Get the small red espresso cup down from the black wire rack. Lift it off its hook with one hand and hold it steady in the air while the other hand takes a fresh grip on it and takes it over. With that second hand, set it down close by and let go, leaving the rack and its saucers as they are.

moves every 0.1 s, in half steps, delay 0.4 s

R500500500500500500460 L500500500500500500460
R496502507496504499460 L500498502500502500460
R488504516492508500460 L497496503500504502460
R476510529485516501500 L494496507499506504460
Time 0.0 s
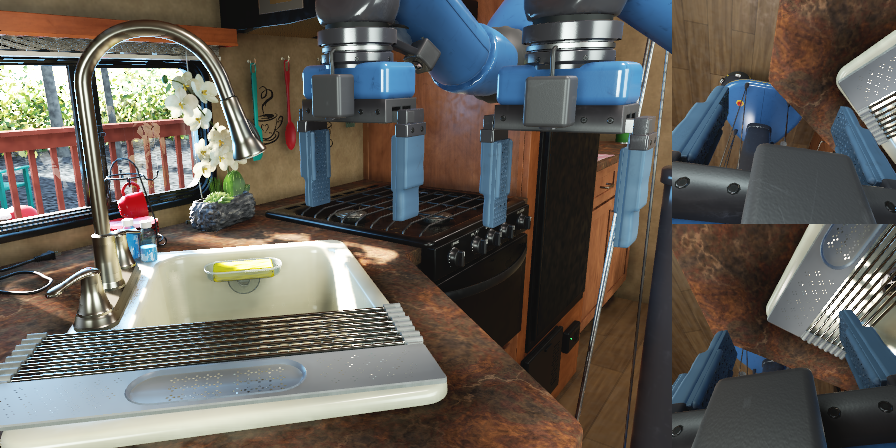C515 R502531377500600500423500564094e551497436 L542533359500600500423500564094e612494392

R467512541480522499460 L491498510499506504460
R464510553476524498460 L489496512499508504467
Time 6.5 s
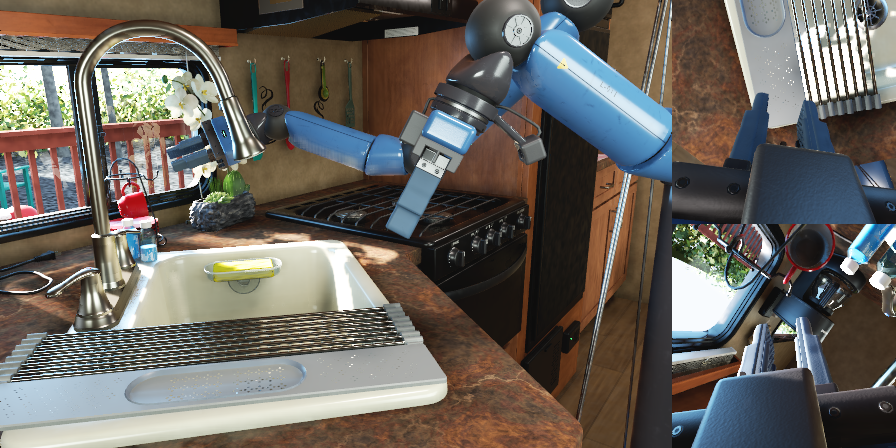C515 R412540524408529472540571442023e540538514 L514544398455589498520513597028e611528412

R500526500e498538501 L500528500e497536497
R500516500e498526501 L500516500e499524498
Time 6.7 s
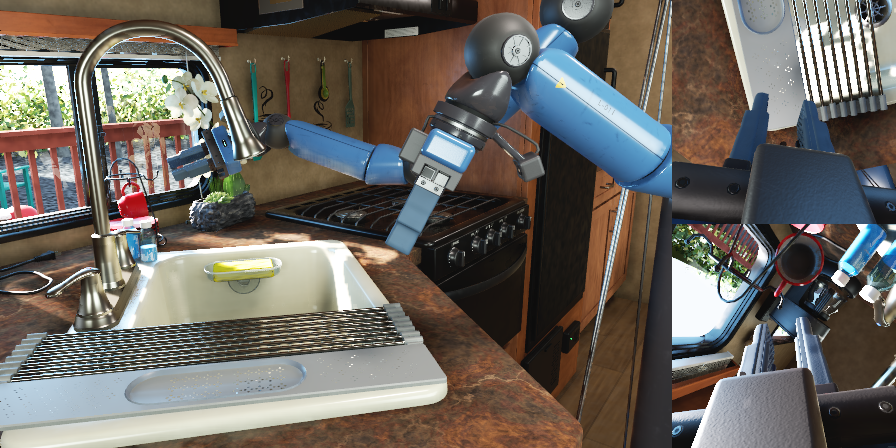C515 R412544524408529473540571442023e540543514 L514549398455589498520513597028e611533412

hold
hold
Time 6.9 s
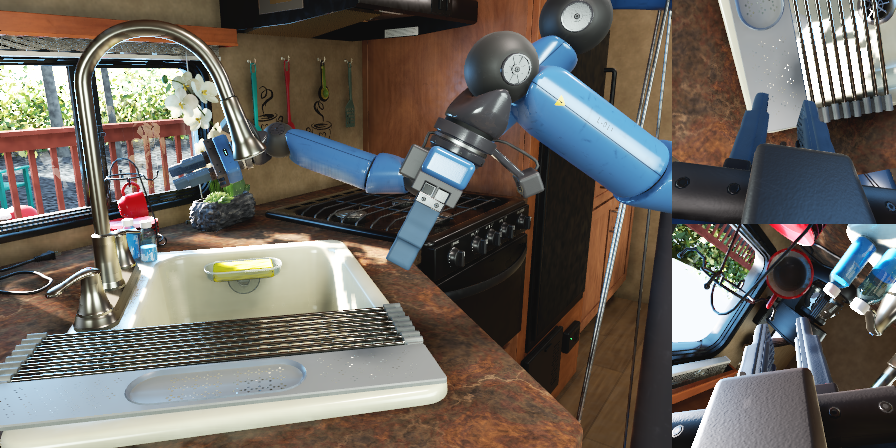C515 R412548524408529473540571442023e540545514 L514552398455589498520513597028e611535412

hold
hold
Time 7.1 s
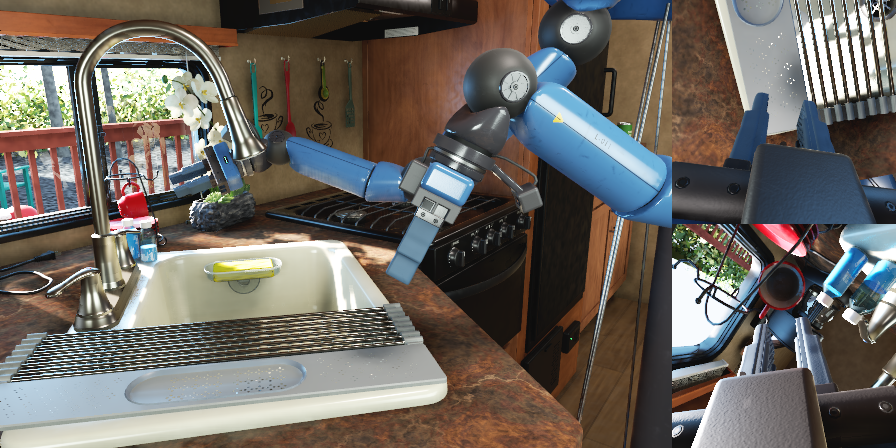C515 R412552524408529473540571442023e539551514 L514556398455589498520513597028e610541412

hold
R489514495
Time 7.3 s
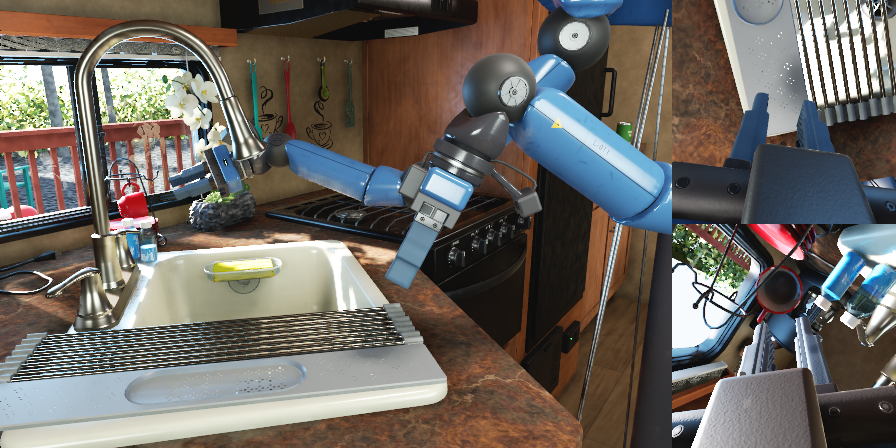C515 R411552524408529473540571442023e539551514 L514556398455589498520513597028e610540412

R476528490500502500500
R466534488500504500500
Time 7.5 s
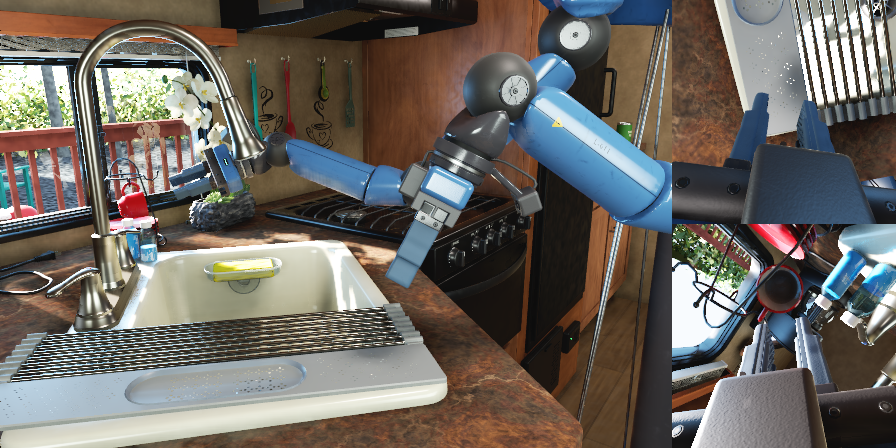C515 R412552524408529473540571442023e539551514 L514556398455589498520513597028e610540412

R464536487502504500500
R466530488
